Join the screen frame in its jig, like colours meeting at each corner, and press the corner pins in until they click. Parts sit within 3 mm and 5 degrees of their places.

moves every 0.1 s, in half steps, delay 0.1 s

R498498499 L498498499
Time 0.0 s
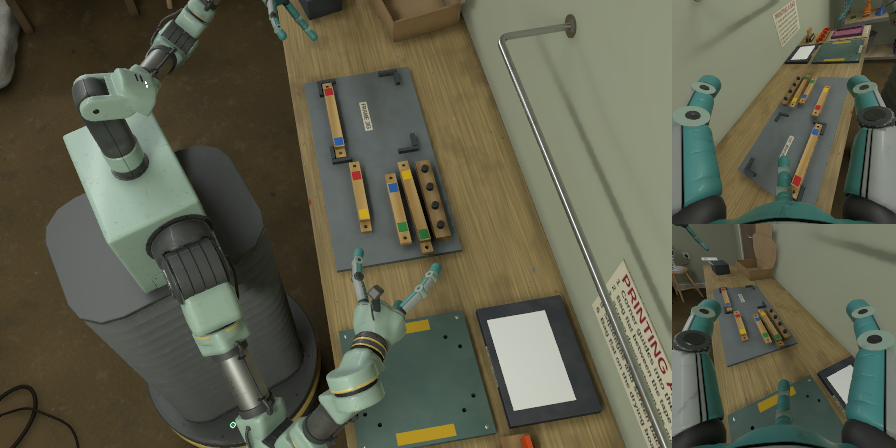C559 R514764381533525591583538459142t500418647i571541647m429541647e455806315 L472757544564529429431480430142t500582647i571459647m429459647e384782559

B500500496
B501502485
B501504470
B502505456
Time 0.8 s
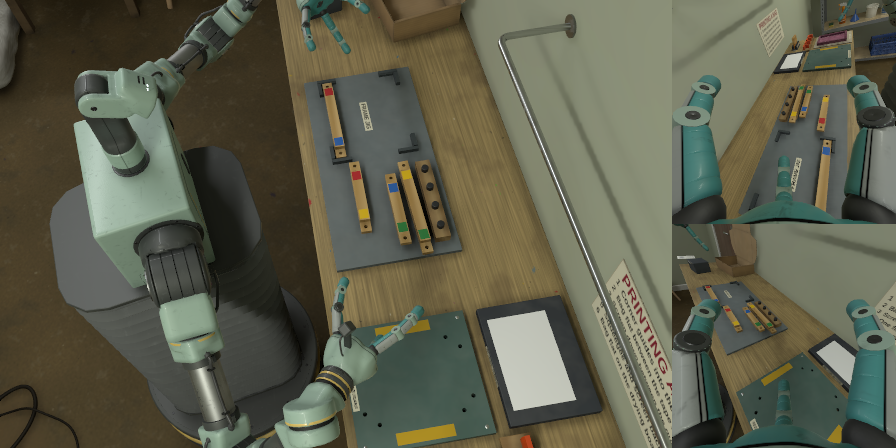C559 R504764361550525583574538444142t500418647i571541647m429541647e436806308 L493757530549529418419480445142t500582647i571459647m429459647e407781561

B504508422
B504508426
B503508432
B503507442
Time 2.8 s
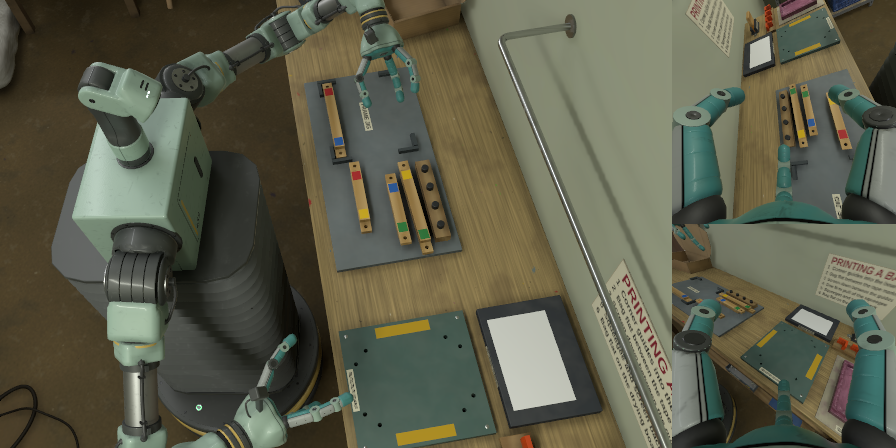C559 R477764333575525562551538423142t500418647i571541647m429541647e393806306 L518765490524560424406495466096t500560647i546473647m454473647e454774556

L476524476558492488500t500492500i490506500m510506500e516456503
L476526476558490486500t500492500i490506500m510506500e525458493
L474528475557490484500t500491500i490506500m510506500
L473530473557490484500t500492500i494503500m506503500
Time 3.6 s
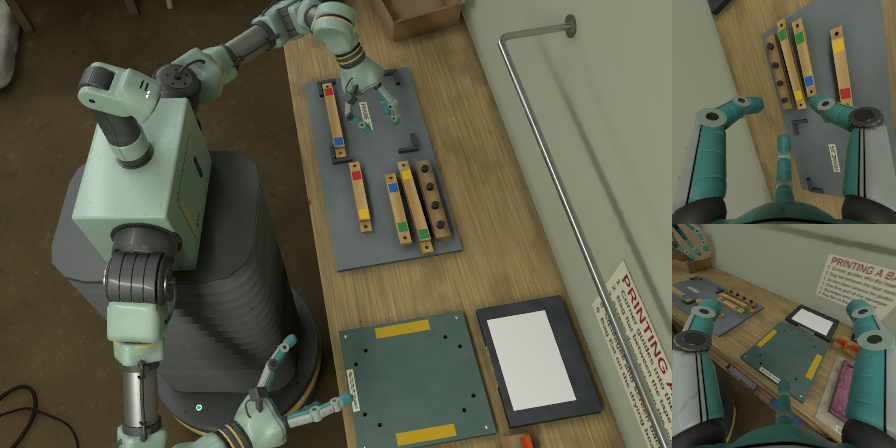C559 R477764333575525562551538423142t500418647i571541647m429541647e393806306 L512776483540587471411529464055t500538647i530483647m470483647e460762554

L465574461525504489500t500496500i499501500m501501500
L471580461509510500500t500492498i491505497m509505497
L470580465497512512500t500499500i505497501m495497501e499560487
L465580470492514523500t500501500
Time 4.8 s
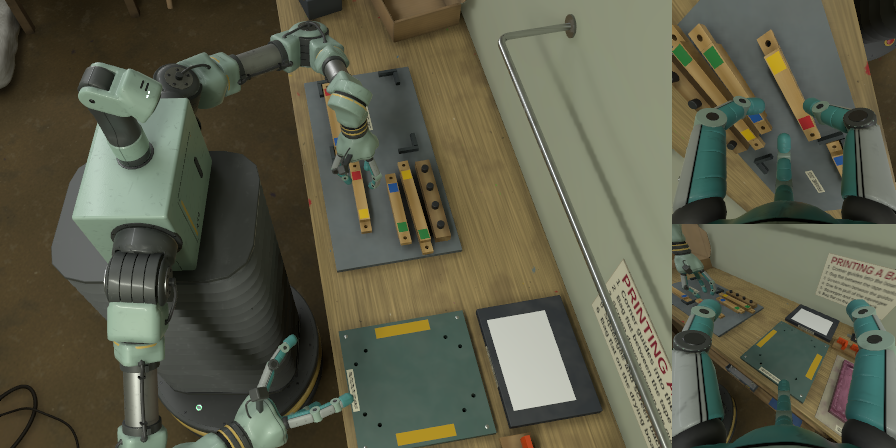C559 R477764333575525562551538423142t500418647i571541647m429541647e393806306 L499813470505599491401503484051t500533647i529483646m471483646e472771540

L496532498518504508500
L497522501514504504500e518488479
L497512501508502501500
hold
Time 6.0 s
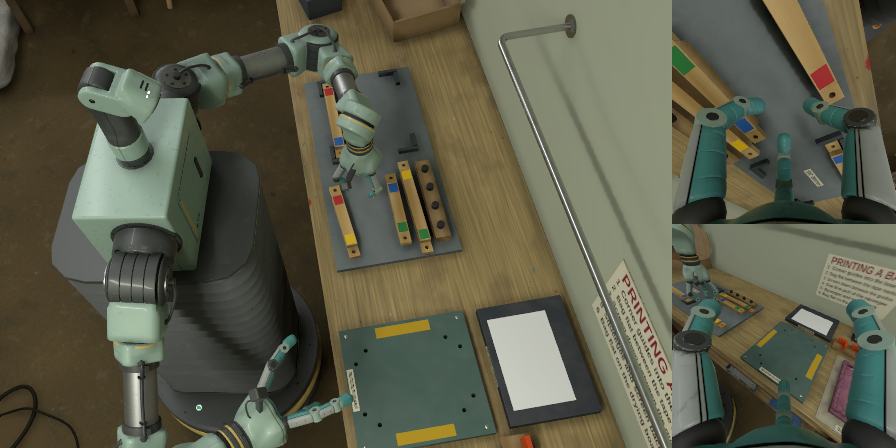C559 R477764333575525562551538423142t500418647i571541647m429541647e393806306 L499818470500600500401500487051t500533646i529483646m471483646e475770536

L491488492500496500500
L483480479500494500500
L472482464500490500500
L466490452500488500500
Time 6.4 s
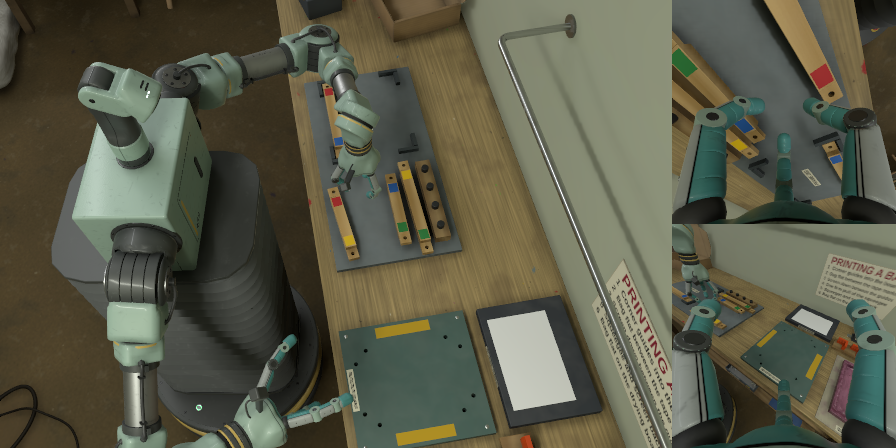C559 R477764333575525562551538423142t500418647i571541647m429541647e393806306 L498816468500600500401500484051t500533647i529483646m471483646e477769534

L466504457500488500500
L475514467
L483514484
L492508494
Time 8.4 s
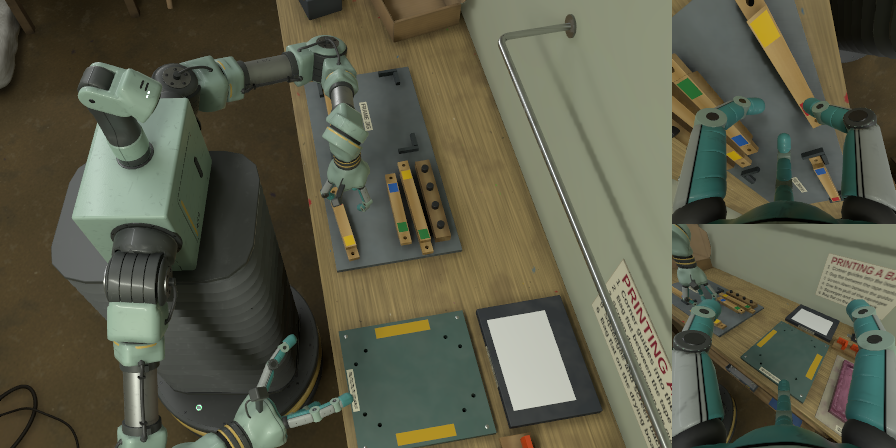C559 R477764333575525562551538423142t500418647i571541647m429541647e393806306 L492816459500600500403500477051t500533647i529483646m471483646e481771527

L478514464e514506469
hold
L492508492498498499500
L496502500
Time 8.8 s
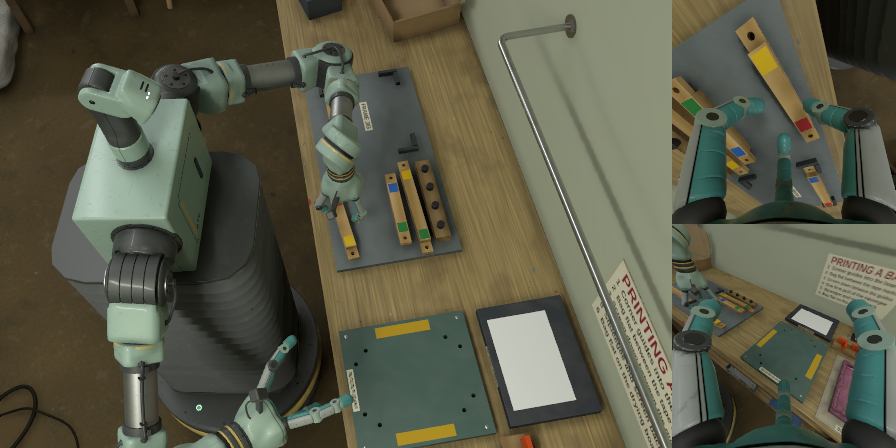C559 R477764333575525562551538423142t500418647i571541647m429541647e393806306 L488818452500600500403500475051t500533647i529483646m471483646e484770521

hold
hold
L499522502
L499546502
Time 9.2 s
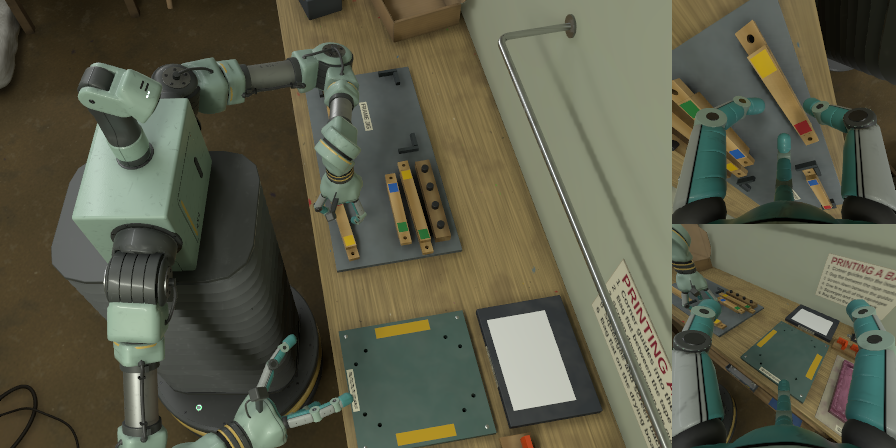C559 R477764333575525562551538423142t500418647i571541647m429541647e393806306 L488818452500600500403500474051t500533647i529483646m471483646e483771521

L499558502
L499552502
L499538502500502500500
L499524502
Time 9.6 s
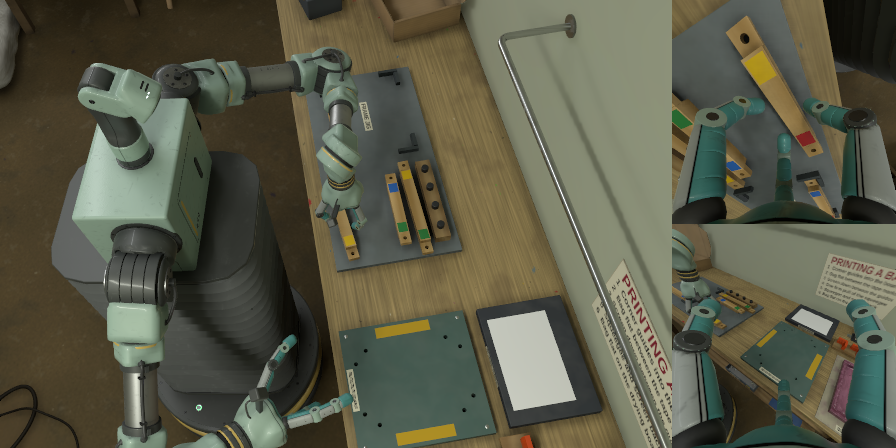C559 R477764333575525562551538423142t500418647i571541647m429541647e393806306 L488826452500600500403500474051t500533647i529483646m471483646e482776521

L499512502
hold
hold
hold
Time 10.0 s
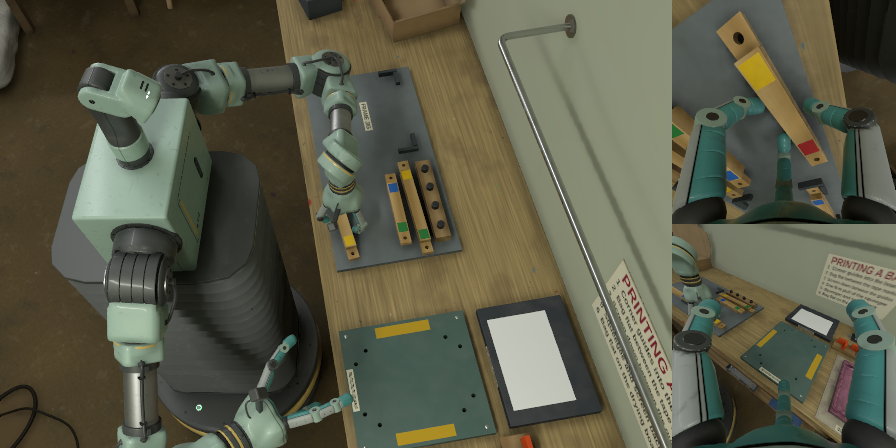C559 R477764333575525562551538423142t500418647i571541647m429541647e393806306 L488829452500600500403500475051t500533647i529483646m471483646e481777521

L497498503
hold
Lt500496500i497501500m503502500
Lt500488500i490505500m510505500
Lt500488500
Lt500493500i490506500m510505500
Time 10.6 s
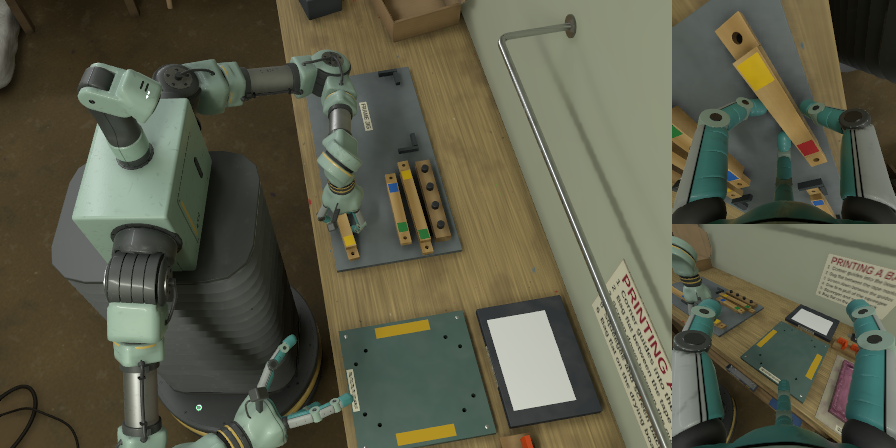C559 R477764333575525562551538423142t500418647i571541647m429541647e393806306 L488829452500600500403500475036t500525647i522486646m478486647e481777522

Lt500498499i499502499m501502499
Lt500492496i494506496m506506496
Lt500486493i489510492m511510492
Lt500485493i488510493m512510493
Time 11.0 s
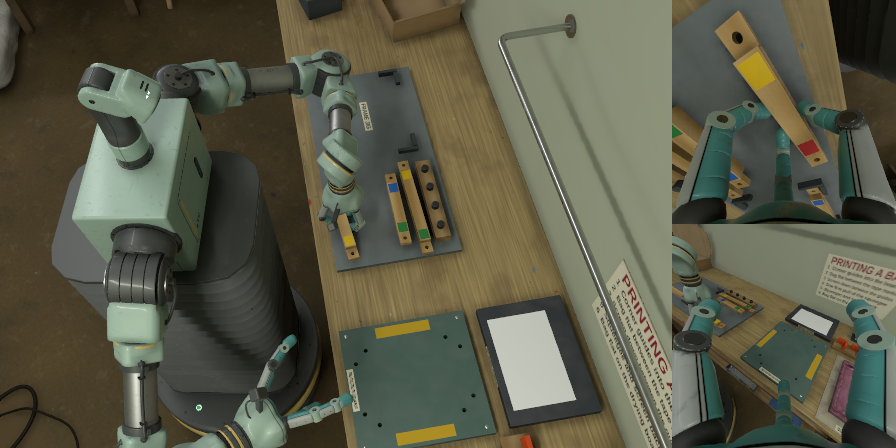C559 R477764333575525562551538423142t500418647i571541647m429541647e393806306 L488829452500600500403500475029t500525647i517487645m483488645e481777522

L499496502t500484494i487510494m513510494
L497486501i491509496m509509496
L497472501
L497448501
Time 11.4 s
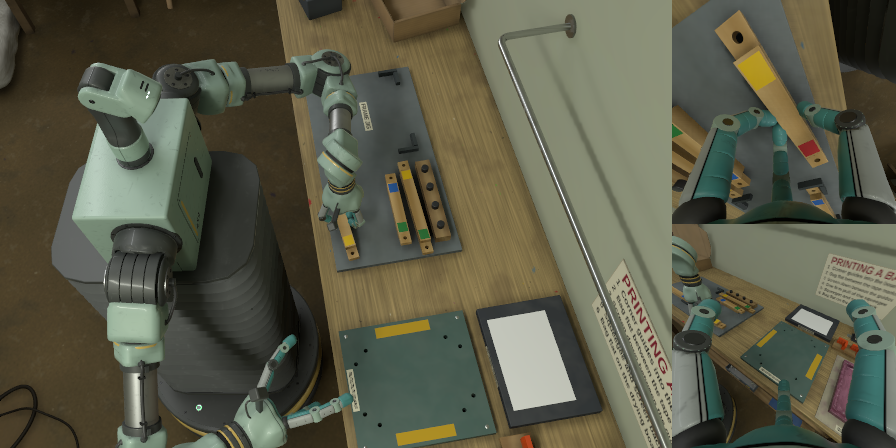C559 R477764333575525562551538423142t500418647i571541647m429541647e393806306 L488828452500600500403500475020t500525647i509488642m491488642e482776522

L499430506498498499500
L500416524495488496500
L502414551493474490500
L504422587489462484500
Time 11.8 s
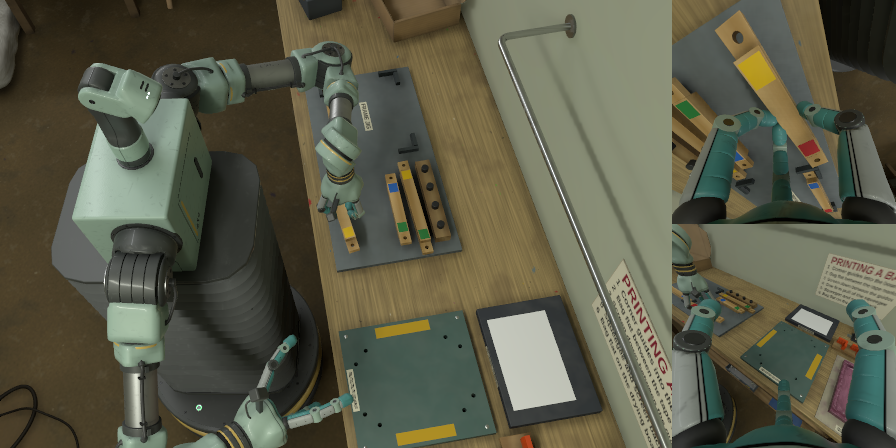C559 R477764333575525562551538423142t500418647i571541647m429541647e393806306 L489817454502600498404501471020t500525647i509488642m491488642e482769525

L507436619486454481500
L512452638485452478500e406486640
L515464646487450479500e391490638
L516472649492450483500e386490627
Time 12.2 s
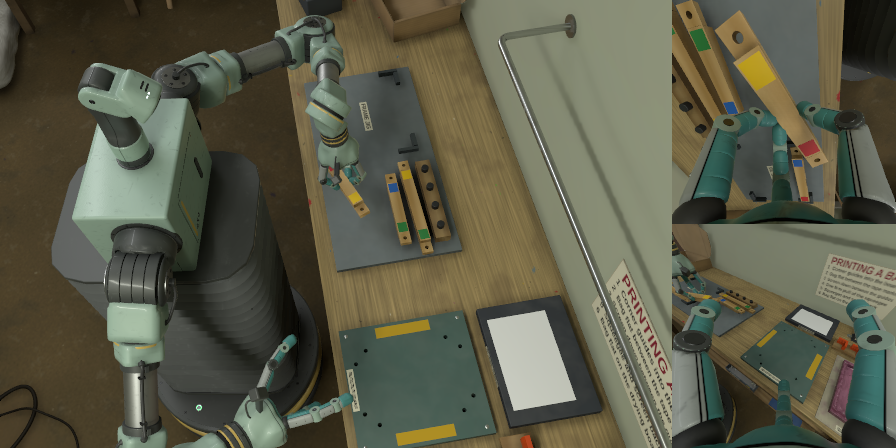C559 R477764333575525562551538423142t500418647i571541647m429541647e393806306 L490808473513599493415508448020t500525647i509488642m491488642e470766544

L513478650495450487500e380486614
L508484652497450492500
L505488653497450497500
L505494653498448499500
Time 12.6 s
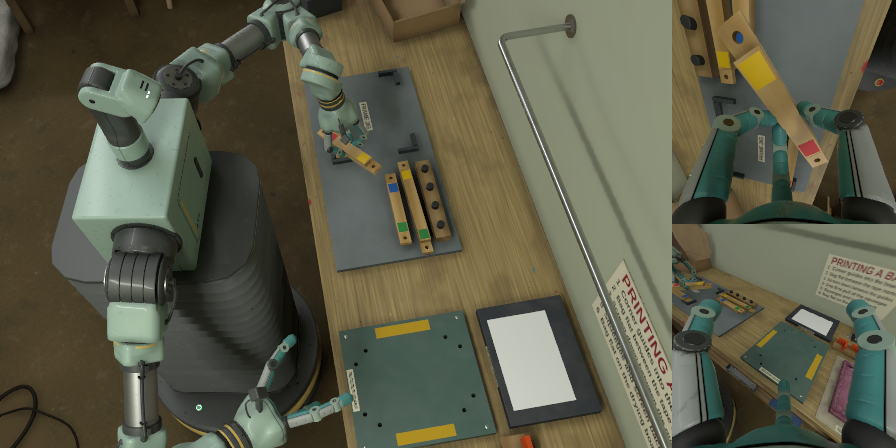C559 R477764333575525562551538423142t500418647i571541647m429541647e393806306 L493805496521598495433510427020t500525647i509488642m491488642e451763561

L508496652497448501500
L510500653497448501500
L512504652497450501500
L512508652497450503500
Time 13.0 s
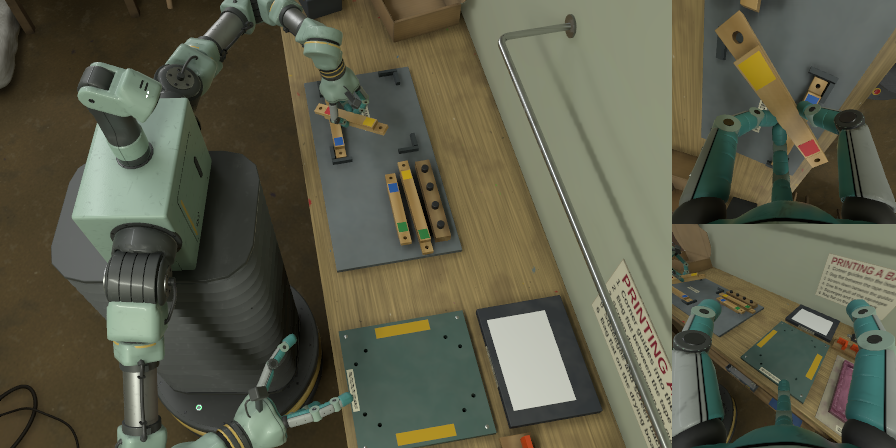C559 R477764333575525562551538423142t500418647i571541647m429541647e393806306 L494806520521598499455508411020t500525647i509488642m491488642e433758570

L512510652496450505500
L512516652494450508500
L512522652492450514500
L514532648489450519500
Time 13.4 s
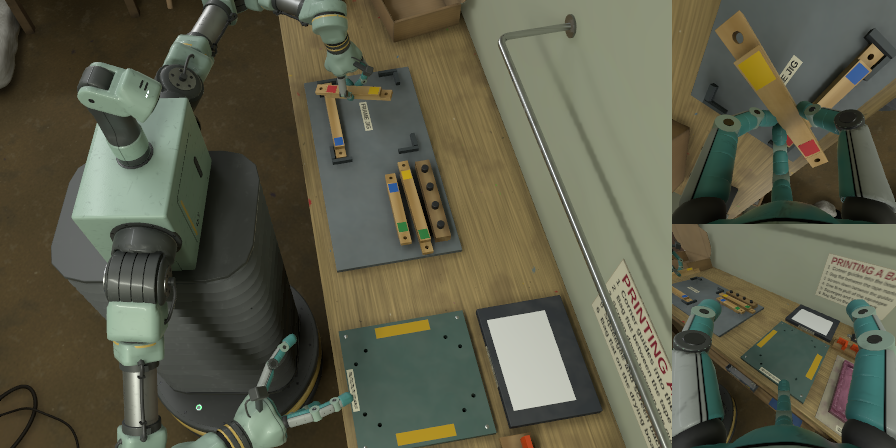C559 R477764333575525562551538423142t500418647i571541647m429541647e393806306 L496808540518598500477505403020t500525647i509488642m491488642e425755573

L514540643488450523500
L512550623488454523500
L509554600491460520500
L504552565494470515500
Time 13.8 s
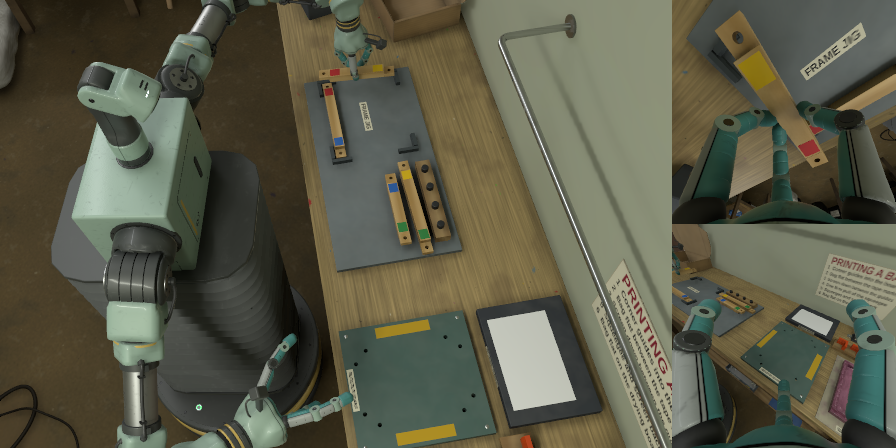C559 R477764333575525562551538423142t500418647i571541647m429541647e393806306 L498814562506600497503496400020t500525647i509488642m491488642e424755574

L501544538496480509500
L499528517498488504500
hold
hold
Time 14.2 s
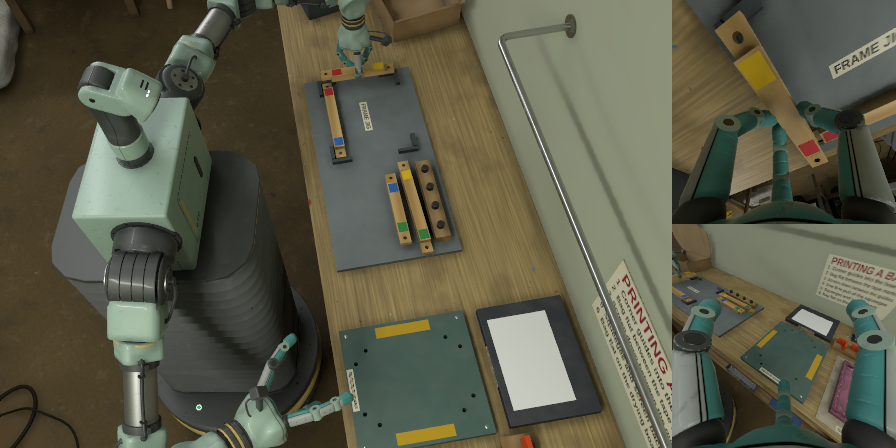C559 R477764333575525562551538423142t500418647i571541647m429541647e393806306 L498822568501600494514494401020t500525647i509488642m491488642e427758572

hold
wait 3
L497496497
hold
hold
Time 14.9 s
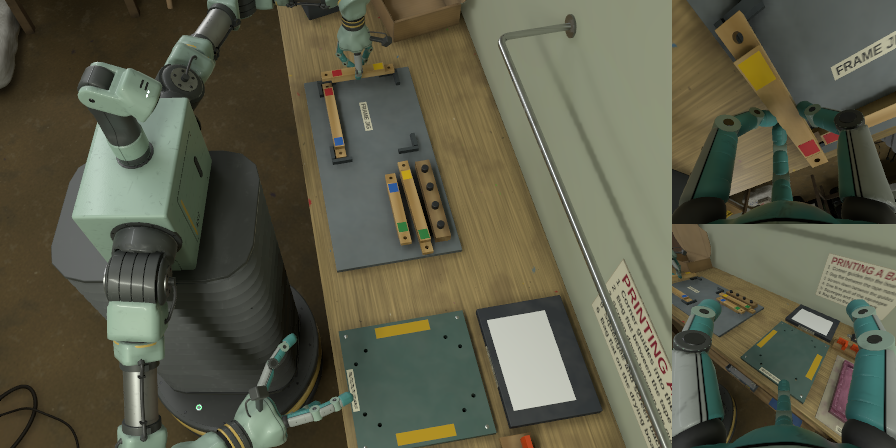C559 R477764333575525562551538423142t500418647i571541647m429541647e393806306 L498822568501600495515494401020t500525647i509488642m491488642e427758572

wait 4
L500502496498500499500
L501506492
L501512492
L501514494
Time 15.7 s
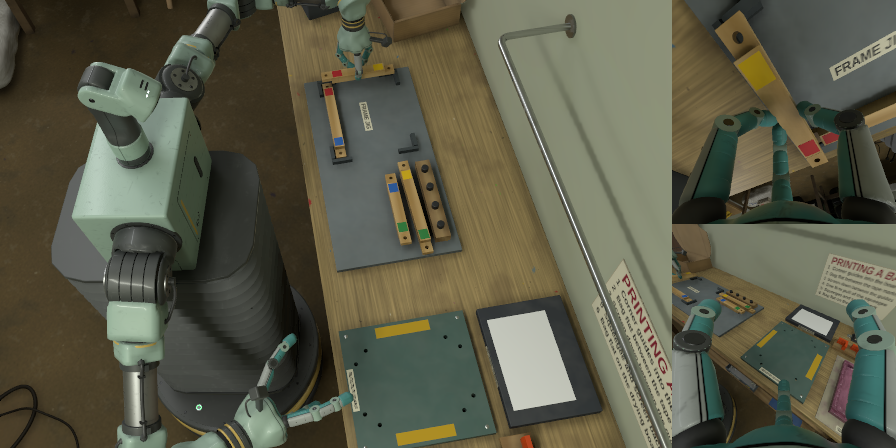C559 R477764333575525562551538423142t500418647i571541647m429541647e393806306 L498822567501600494515494401020t500525647i509488642m491488642e427759572

L499518497
L498522499
L498522499
L496520498
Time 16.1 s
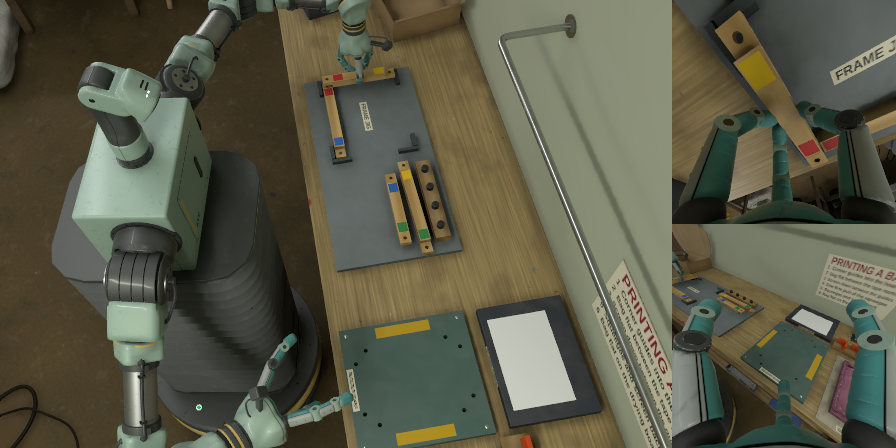C559 R477764333575525562551538423142t500418647i571541647m429541647e393806306 L499826567501600494515493401020t500525647i509488642m491488642e427760572

L496516498
L496514498
hold
hold
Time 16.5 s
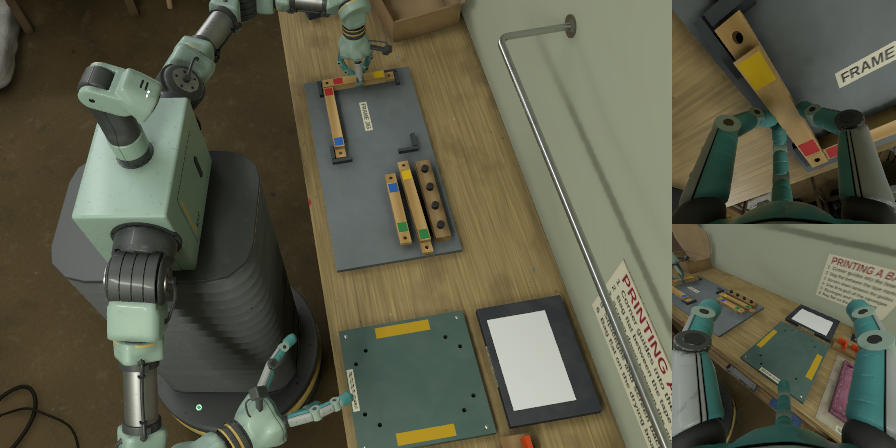C559 R477764333575525562551538423142t500418647i571541647m429541647e393806306 L498829567502600494515494401020t500525647i509488642m491488642e427761572

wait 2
Lt500486494i497505497m503505497
Lt500495497i505501501m495500501
Lt500505499i515495503m485495503
Lt500508500i519496504m482494504
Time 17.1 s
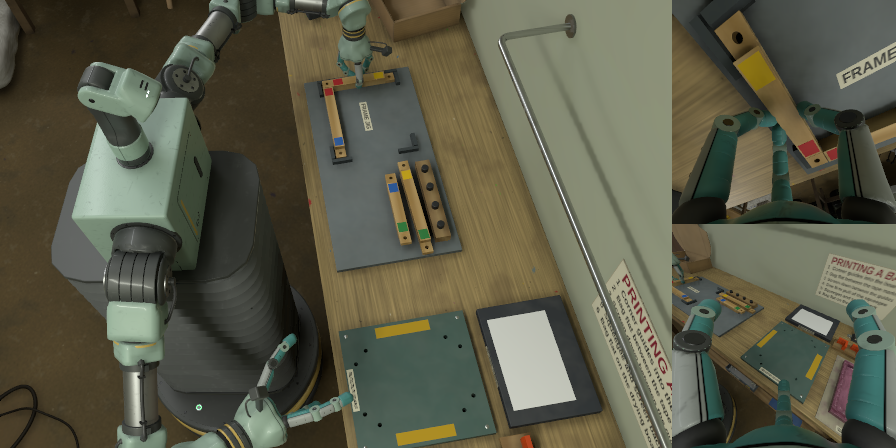C559 R477764333575525562551538423142t500418647i571541647m429541647e393806306 L498829567502600494515493401023t500525646i510487643m490487642e427761572

L498498499t500509501i518494504m482494504
Lt500505501i510498502m490498502
Li503500501m496501501
Li500501500
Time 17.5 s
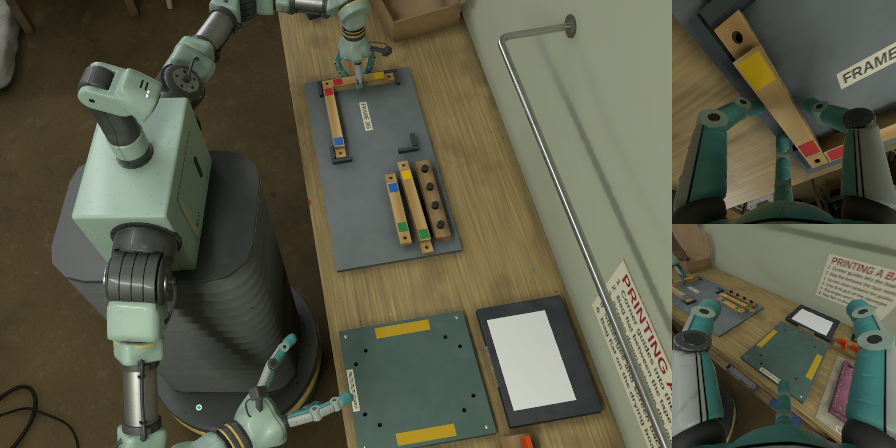C559 R477764333575525562551538423142t500418647i571541647m429541647e393806306 L498829567502600494515494401052t500534647i530483647m471483647e427761572

Lt500499500
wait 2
L497486501t500501500i501499500m499499500
L497474501
L497452503
L498436499501498498500
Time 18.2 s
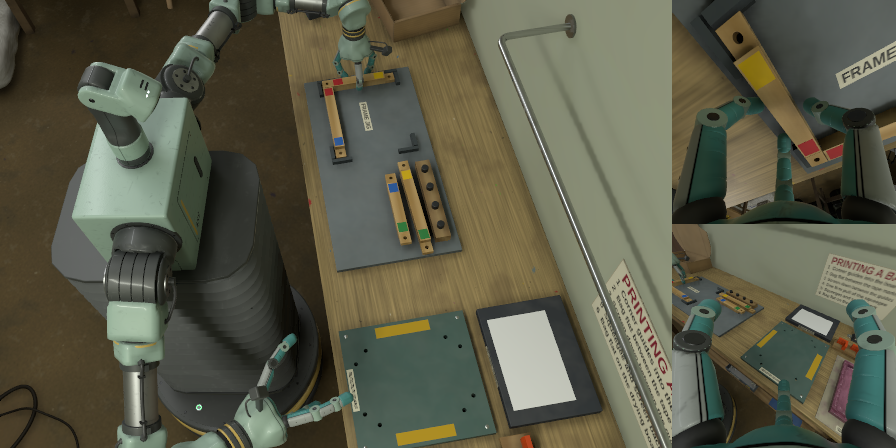C559 R477764333575525562551538423142t500418647i571541647m429541647e393806306 L498828567502600494515493401053t500534647i530483647m470483647e427760572

L502430486504488491500
L506434466506478481500
L513444436510466467500
L518456410509458454500
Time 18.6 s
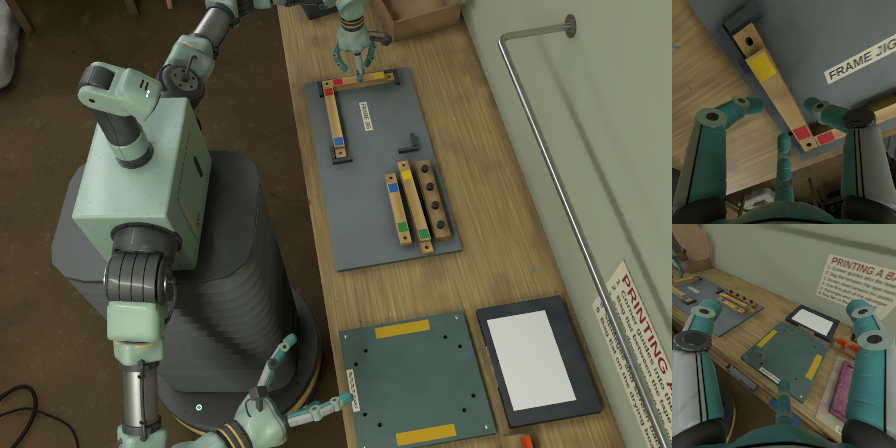C559 R477764333575525562551538423142t500418647i571541647m429541647e393806306 L499819566505600495519494402053t500534647i530482647m470483647e425757573

L524464386506450441500
L526472372498448436500
L528476362484448436500
L531480359474450445500
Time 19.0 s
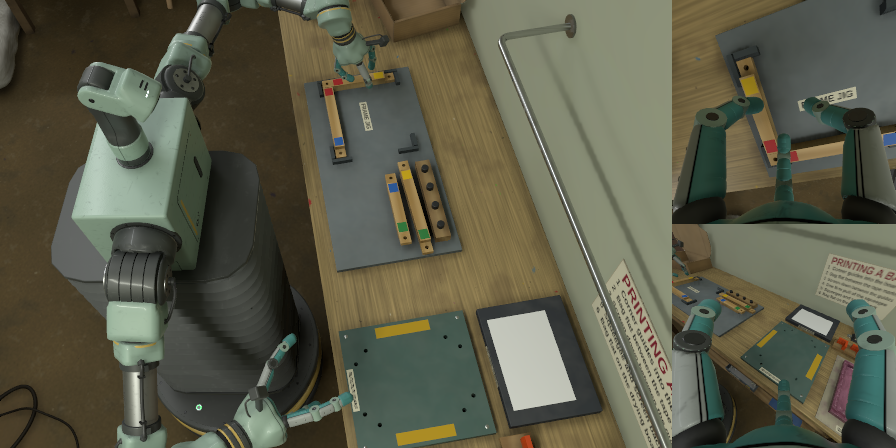C559 R477764333575525562551538423142t500418647i571541647m429541647e393806306 L503813551532595505540492409053t500534647i530482647m470483647e420754575

L534484358463450460500
L536488358457452473500
L538492359453452484500
L538492359452454490500
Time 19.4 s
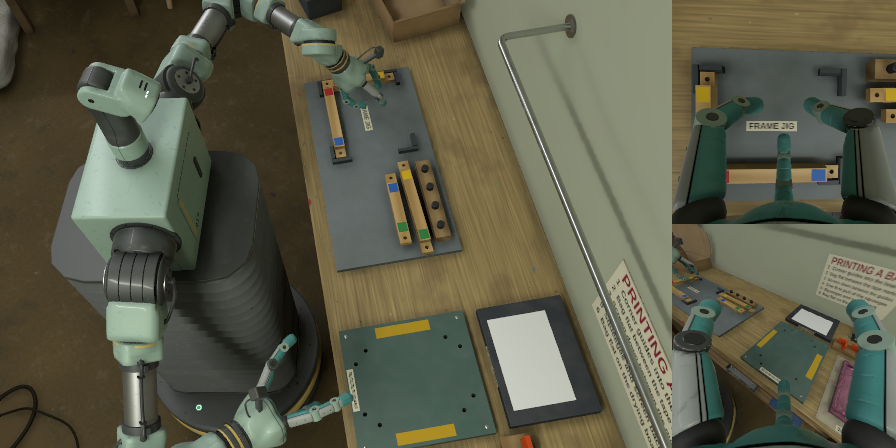C559 R477764333575525562551538423142t500418647i571541647m429541647e393806306 L509810529553585503558467425053t500534647i530482647m470483647e425760573

L538494359451456496500
L538496359452456499500
L538500359455456509500
L539502360457454518500e625548404
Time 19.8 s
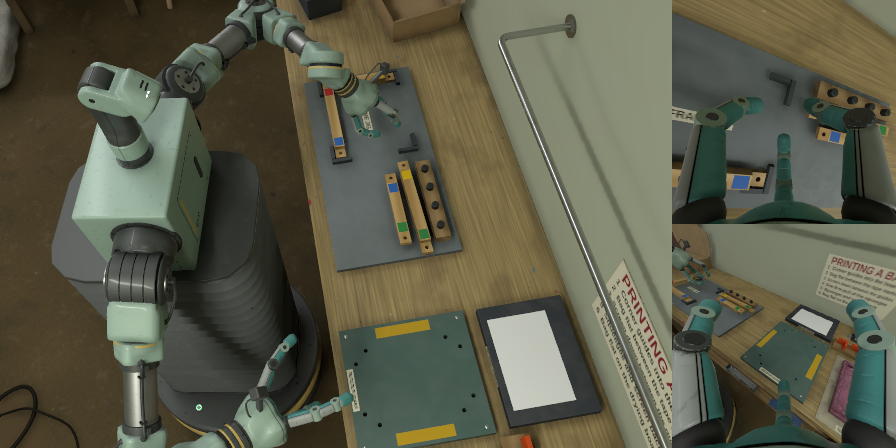C559 R477764333575525562551538423142t500418647i571541647m429541647e393806306 L517810505557582495572447456053t500534647i530482647m470483647e444776561

L541504361464452532500e641510392
L542506359474450545500e652470381
L541510361485448555500e655444365
L539514366496448559500e649426349
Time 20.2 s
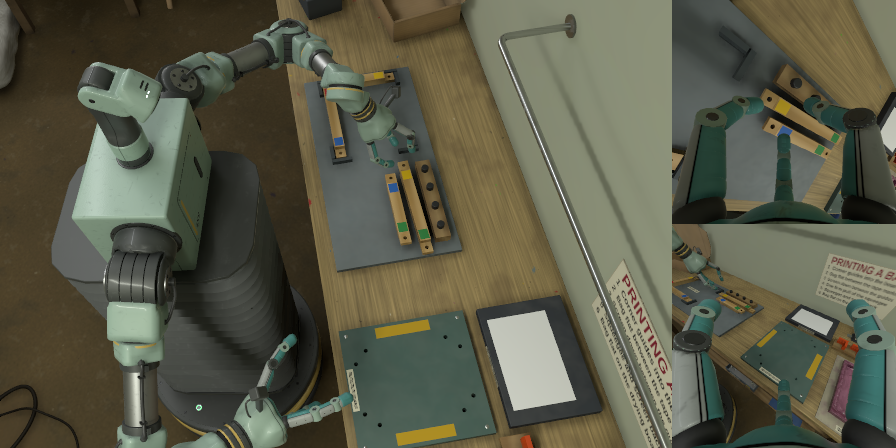C559 R477764333575525562551538423142t500418647i571541647m429541647e393806306 L523812483544589491588455486053t500534647i530482647m470483647e467775544

L533518384503452554500e619434358
L527520409508460543500e590446374
L516520439506470527500e557464409
L509520465504478515500e533482440
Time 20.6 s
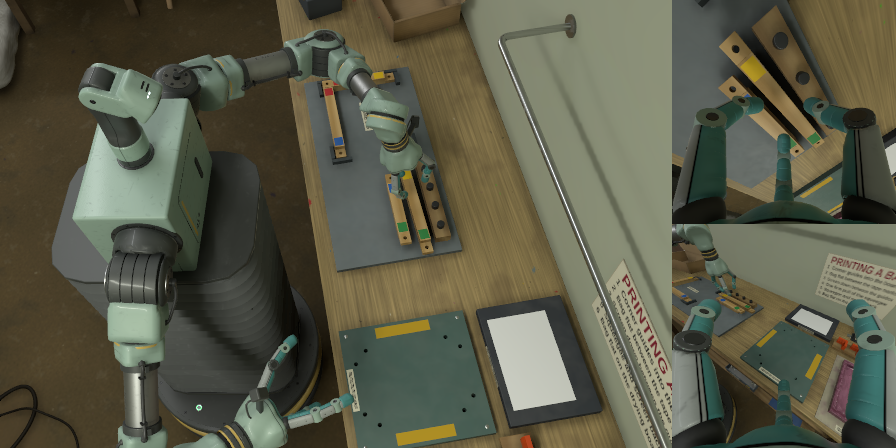C559 R477764333575525562551538423142t500418647i571541647m429541647e393806306 L528815465518598500598482510053t500534647i530482647m470483647e483766524

L503514484
L501508494501494503500
hold
hold
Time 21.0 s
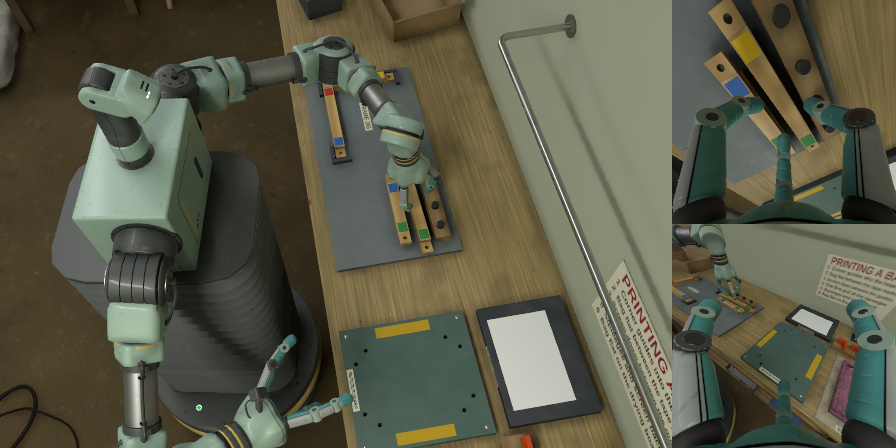C559 R477764333575525562551538423142t500418647i571541647m429541647e393806306 L529817462514599502598486517053t500534647i530482647m470483647e485765521

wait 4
L498498504
L498498505
hold
hold
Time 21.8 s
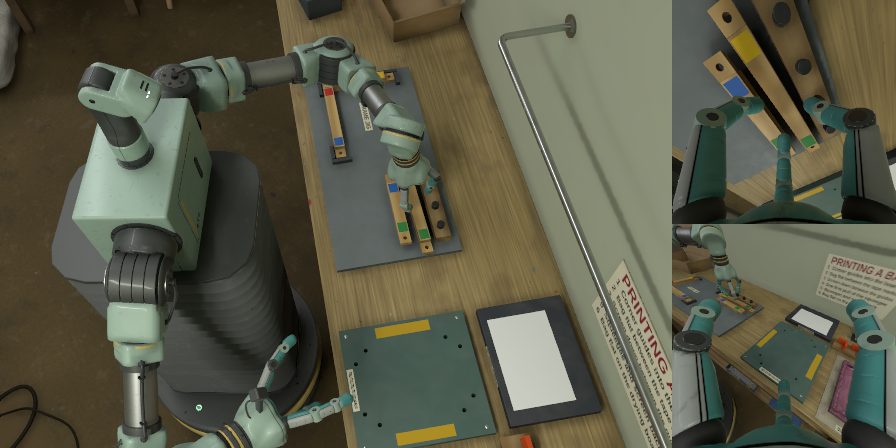C559 R477764333575525562551538423142t500418647i571541647m429541647e393806306 L529818462514599503598486517053t500534647i530482647m470483647e485765521

hold
hold
L499516502e502502496
L499532502e498508499
L499540502e499512497
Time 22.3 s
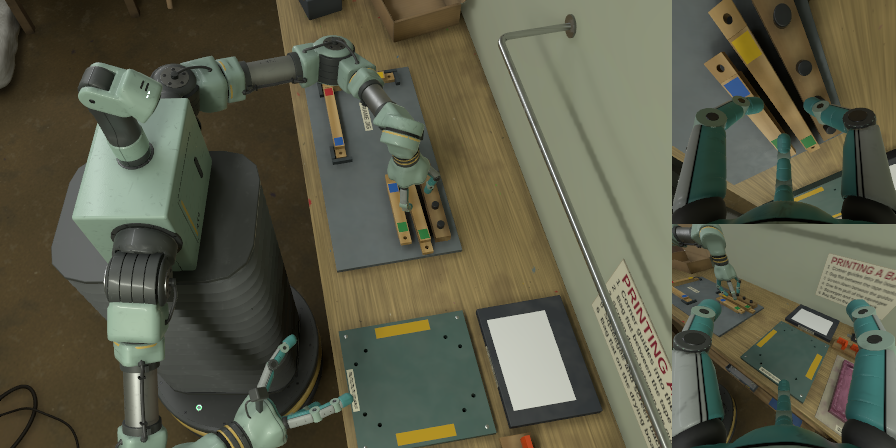C559 R477764333575525562551538423142t500418647i571541647m429541647e393806306 L529818462514599503598486517053t500534647i530482647m470483647e485765521

L499534502e500512496
L497524501
L493514501
L487506499499500502500
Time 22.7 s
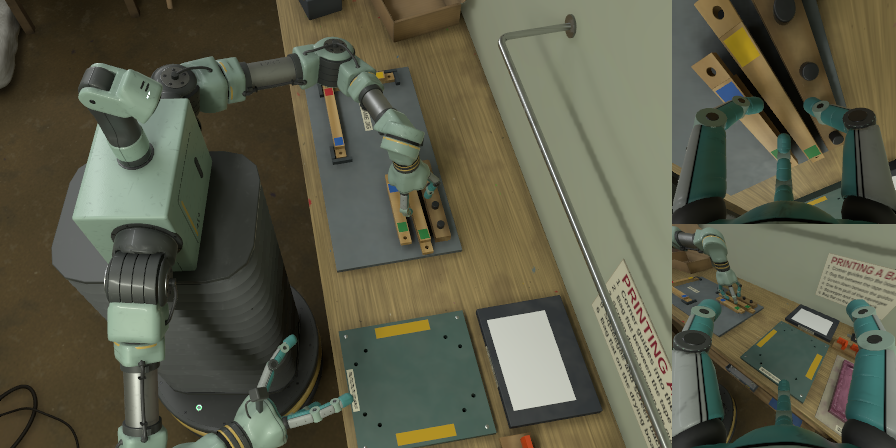C559 R477764333575525562551538423142t500418647i571541647m429541647e393806306 L529824462514599503598486517053t500534647i530482647m470483647e484767521

L483502499498500504500
L485500500498500510500
L490502502497500516500
L495502502496500518500
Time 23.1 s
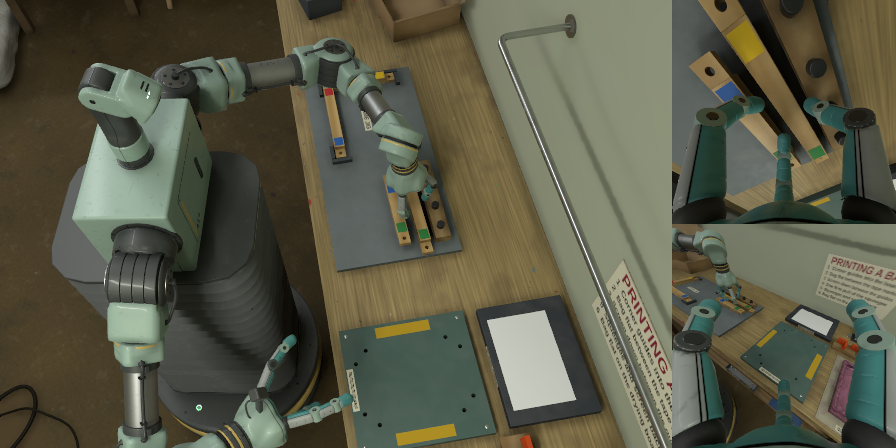C559 R477764333575525562551538423142t500418647i571541647m429541647e393806306 L527825462511599502598489517053t500534647i530483647m470483647e484767521

L496500500496500518500
L491500500496500514500i500499500
L487500501498500510500
L480500500
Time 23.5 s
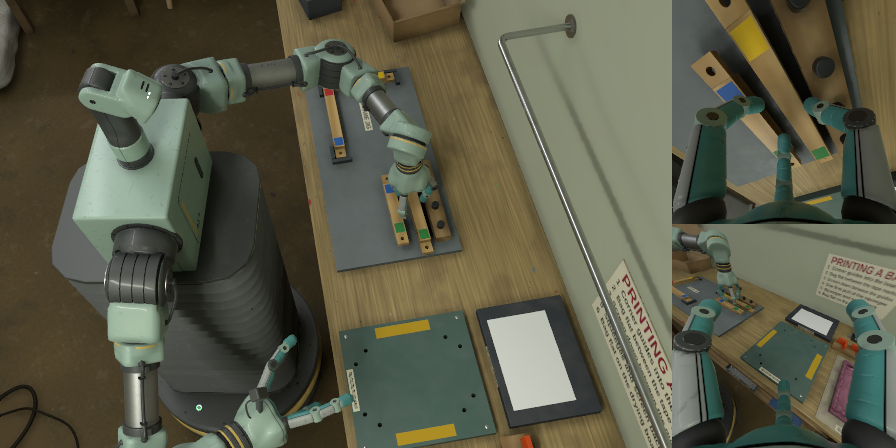C559 R477764333575525562551538423142t500418647i571541647m429541647e393806306 L527826462502600500599498517053t500534647i530483647m470483647e485767519

L478500499
Lt500500499
Lt500499499
hold
